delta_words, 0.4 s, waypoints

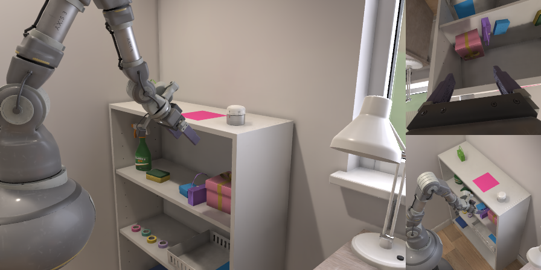R -54 267 1059, 54 72 43, -62 0 78, 88. Camera 1288, 0 24 97, 100 0 0

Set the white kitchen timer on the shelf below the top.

R right 70 up 88 away 10 cw 5 open 5
